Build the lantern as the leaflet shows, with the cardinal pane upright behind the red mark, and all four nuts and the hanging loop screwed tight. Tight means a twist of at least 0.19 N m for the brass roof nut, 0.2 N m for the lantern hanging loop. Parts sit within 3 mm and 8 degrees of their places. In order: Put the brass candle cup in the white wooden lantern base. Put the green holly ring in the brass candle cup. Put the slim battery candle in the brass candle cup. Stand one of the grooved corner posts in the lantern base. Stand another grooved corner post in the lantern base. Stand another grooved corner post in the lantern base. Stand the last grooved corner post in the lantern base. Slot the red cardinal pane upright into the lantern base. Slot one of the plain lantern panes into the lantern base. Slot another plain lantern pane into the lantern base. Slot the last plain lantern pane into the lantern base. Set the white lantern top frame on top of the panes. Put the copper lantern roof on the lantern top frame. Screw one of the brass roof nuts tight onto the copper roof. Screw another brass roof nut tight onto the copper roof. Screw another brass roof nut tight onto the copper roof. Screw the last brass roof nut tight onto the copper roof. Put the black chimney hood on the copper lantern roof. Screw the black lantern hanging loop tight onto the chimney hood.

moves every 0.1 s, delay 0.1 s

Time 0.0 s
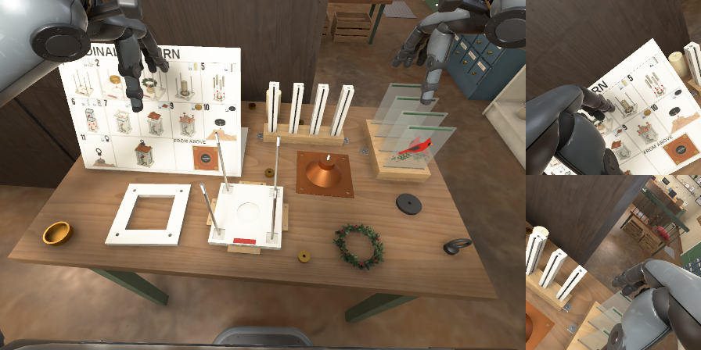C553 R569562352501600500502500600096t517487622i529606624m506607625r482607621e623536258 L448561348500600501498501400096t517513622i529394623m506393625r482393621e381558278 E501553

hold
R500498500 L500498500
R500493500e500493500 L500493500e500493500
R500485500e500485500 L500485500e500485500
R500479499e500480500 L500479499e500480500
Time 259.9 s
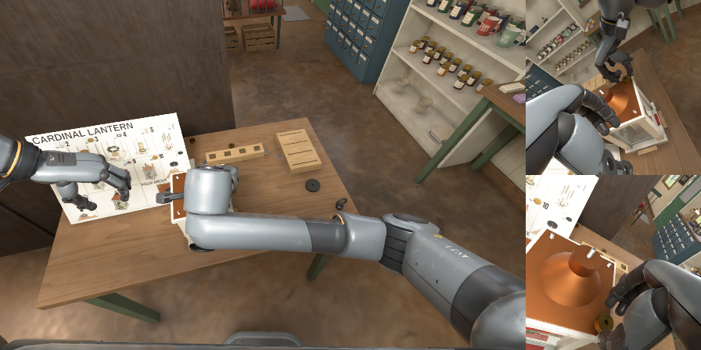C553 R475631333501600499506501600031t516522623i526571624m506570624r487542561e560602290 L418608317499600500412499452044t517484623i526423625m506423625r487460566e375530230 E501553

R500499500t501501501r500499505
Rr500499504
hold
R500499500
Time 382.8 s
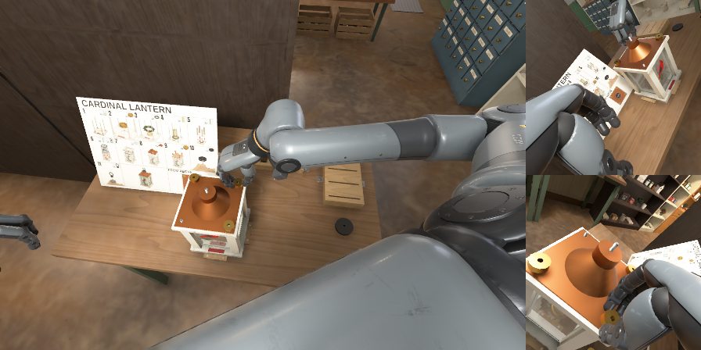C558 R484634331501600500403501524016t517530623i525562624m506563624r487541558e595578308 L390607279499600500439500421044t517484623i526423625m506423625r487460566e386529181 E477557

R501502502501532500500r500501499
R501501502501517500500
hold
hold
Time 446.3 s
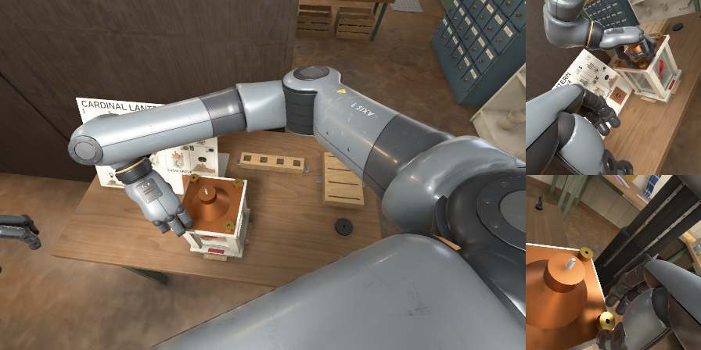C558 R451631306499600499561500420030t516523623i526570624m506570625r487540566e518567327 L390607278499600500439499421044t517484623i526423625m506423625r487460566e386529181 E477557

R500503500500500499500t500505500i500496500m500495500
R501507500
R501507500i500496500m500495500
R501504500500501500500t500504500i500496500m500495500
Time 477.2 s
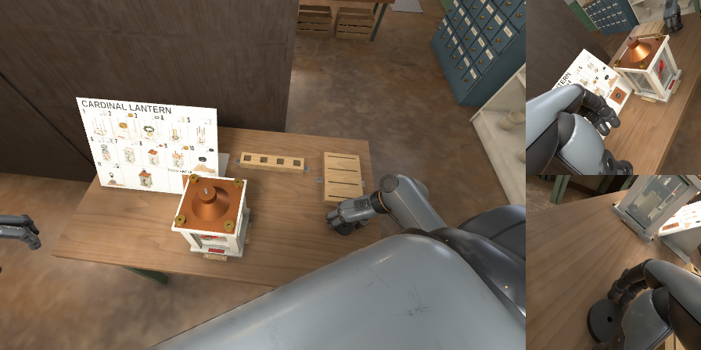C558 R565683320500600500400500506059t517507623i527581624m506584624r487540567e591607239 L390607279499600500439499421044t517484623i526423625m506423625r487460566e386529181 E477557

Ri500495500m500495500
Rt500506500i500495500m500495500
Rt500505500i500496500m500495500
Rt500501500i500501500m500495500
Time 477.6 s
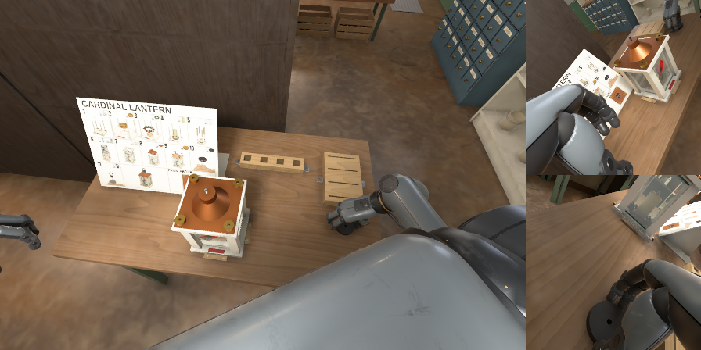C558 R565683320501600500400501506051t517510623i526577624m506578624r487540567e591607239 L390607279499600500439499421044t517484623i526423625m506423625r487460566e386529181 E477557

Rm500495500
Rt500501500i500500501m500501500
Rt500506500i500497500m500499500r500500499
Rt501510500i500495500m500498500r500500497
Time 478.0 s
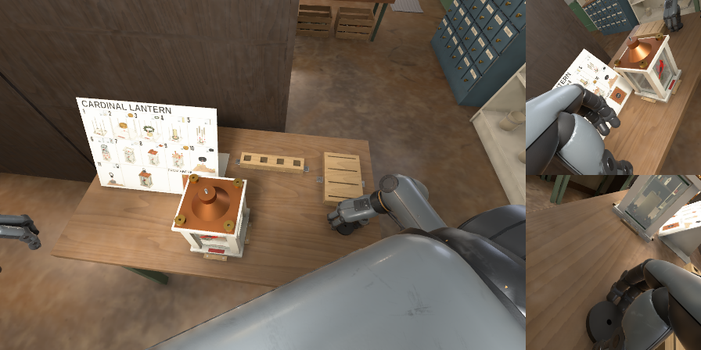C558 R565683320500600500400500506050t517510623i526577625m506576625r487540567e591607239 L390607279499600500439499421044t517484623i526423625m506423625r487460566e386529181 E477557

Rt501513499i500495499m500495499
Rt501512499i500495499r500500497
Rt501512499i499493499m500494498r500500497
Rr500500497
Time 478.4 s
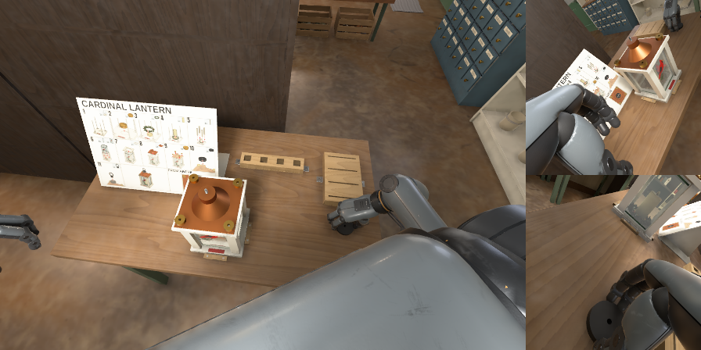C558 R565683320501600500400501506048t517512623i526576625m506576624r487541563e591607239 L390607279499600500439499421044t517484623i526423625m506423625r487460566e386529181 E477557

Rr500500497
hold
Rr500500497
R500499499
R501496499
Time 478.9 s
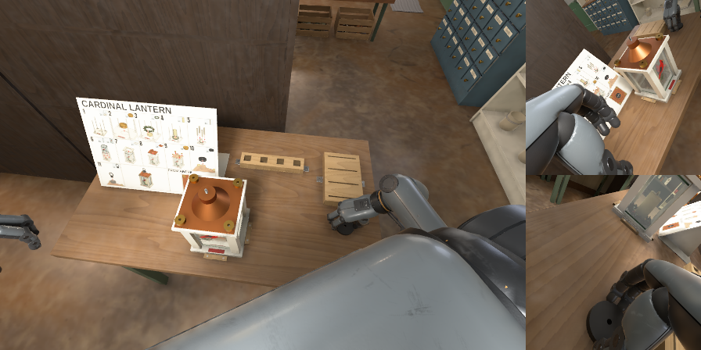C558 R565683320501600500400501506047t517512623i526576625m506575624r487541559e591607239 L390607279499600500439499421044t517484623i526423625m506423625r487460566e386529181 E477557

R501492500m500495499r500501498
R500491501
R500494500
Rr500501499
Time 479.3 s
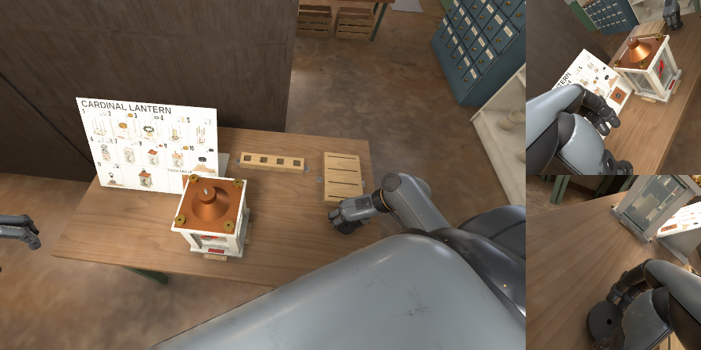C558 R565680320501600500400501506047t517512623i526576625m506575624r487541557e591606238 L390607279499600500439499421044t517484623i526423625m506423625r487460566e386529181 E477557

R500500500
hold
R499498500
R498487500
R494476500
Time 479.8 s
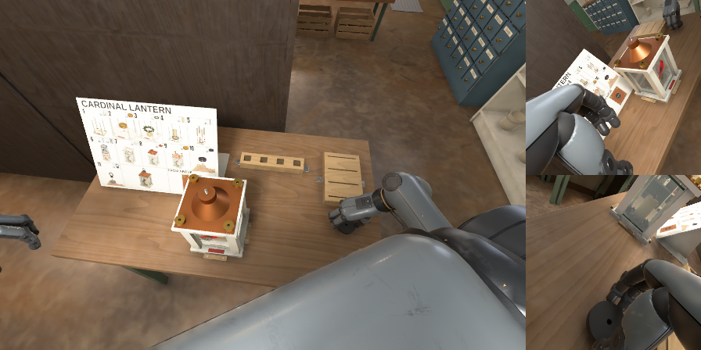C558 R564679319500600500400500506047t517512623i526576625m506575624r486542556e592605237 L390607278499600500439499421044t517484623i526423625m506423625r487460566e386529181 E477557

R481467499500499500500
R468462499500498500500
R458462499500497500500e497503501
R452464499499497500500e495507506
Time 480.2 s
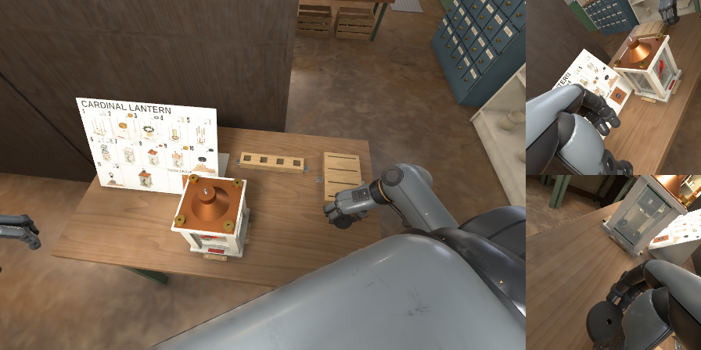C558 R554664319501600501400501504047t517512623i526576625m506575624r486542556e592605236 L390607279499600500439499421044t517484623i526423625m506423625r487460566e386529181 E477557

R450465499499497500500e495508512
R450466499500497500500e495509517
R450467499500497500500e493511521
R450467498500497500500e491512527
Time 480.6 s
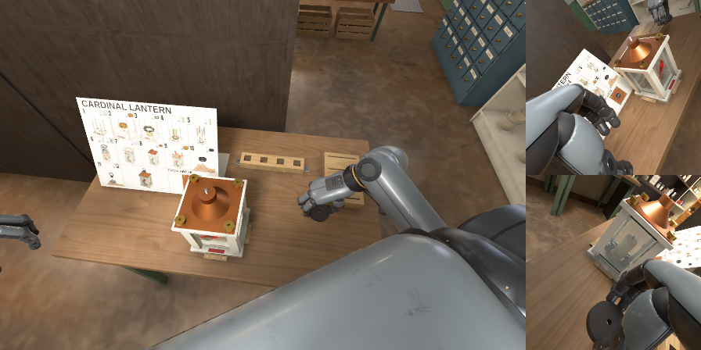C558 R533649319501600500400501499047t517512623i526576625m506575624r486542556e590609243 L390607278499600500439499421044t517484623i526423625m506423625r487460566e386529181 E477557

R450466499500497500500e488513532
R450466499499497501500e484513537
R450466499499497501500e480513540
R450467498500497500500e475512543
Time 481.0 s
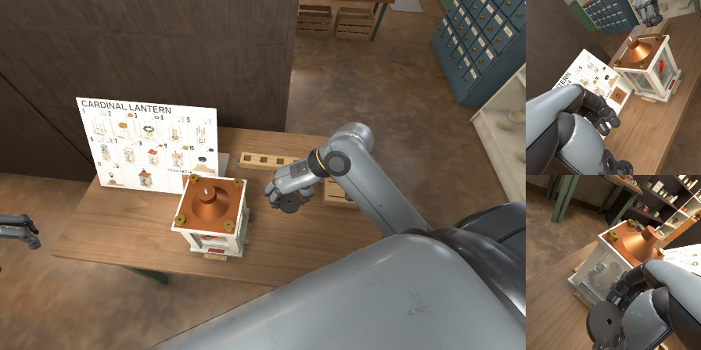C558 R508633319502600499400502494047t517512623i526576625m506575624r486542556e583614259 L390607279499600500439499421044t517484623i526423625m506423625r487460566e386529181 E477557

R450467498500497500500
R450466499500497501500
R450466499500497501500
R450468499500497500500
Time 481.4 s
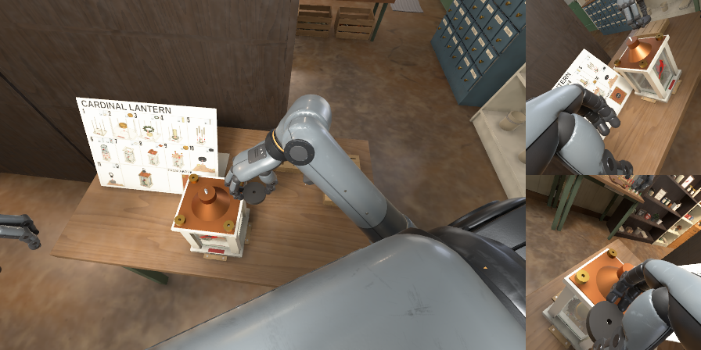C558 R489620318502600500400502491047t517512623i526576625m506575624r486542556e569617280 L390607279499600500439499421044t517484623i526423625m506423625r487460566e386529181 E477557

R451474498499497500500e456496537
R456483498499497501500e460496526
R471499499500498501500
R488512499
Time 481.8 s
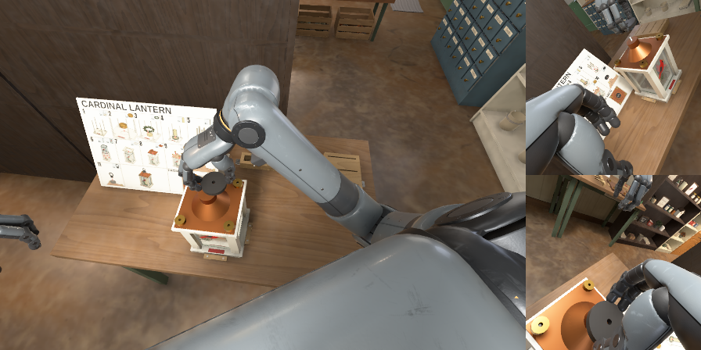C558 R468612318503600499401502486047t517512623i526576625m506575624r486542556e554615292 L390607278499600500439499421044t517484623i526423625m506423625r487460566e387529181 E477557

R498511500
R502504500
hold
hold
